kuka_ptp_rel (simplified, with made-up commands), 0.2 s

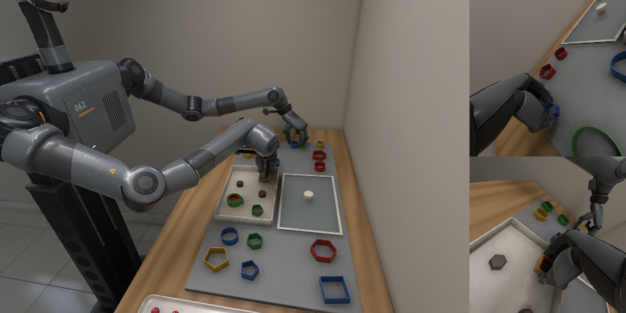R joints 57 5 -52 68 68 -65 -34, 552 177 42, 0 -1 -100, -2 100 -1, 32, tips 16 22 123, 26 70 124, 6 70 124, -14 43 56. L joints 27 38 0 72 53 -68 -28, 653 431 35, 0 0 -100, -92 39 0, 27, tips 17 -22 124, 25 -67 125, 6 -66 125, -13 -41 66. Torso joints 667. Base. Camera 671 -593 606, -23 82 -53, 97 22 -9

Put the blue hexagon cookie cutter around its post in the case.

R: PTP_REL {A1 -0.04, A2 -0.04, A3 -0.02, A4 -0.11, A5 0.00, A6 0.08, A7 -0.09}
R: GRIP(17.4)
R: SET_thumb({thumb_x -0.2, thumb_y -5.6, thumb_z 1.5})
R: SET_index({index_x 0.0, index_y 3.2, index_z 1.0})
R: SET_middle({middle_x 0.0, middle_y 2.5, middle_z 1.3})
L: PTP_REL {A1 0.09, A2 0.14, A3 0.06, A4 0.31, A5 0.00, A6 -0.35, A7 0.25}
L: GRIP(11.5)
L: SET_thumb({thumb_x 0.5, thumb_y -5.5, thumb_z -1.6})
L: SET_index({index_x 0.0, index_y 2.5, index_z -0.2})
L: SET_middle({middle_x 0.0, middle_y 2.4, middle_z -0.6})
L: SET_ring({ring_x 0.0, ring_y 0.0, ring_z -1.6})
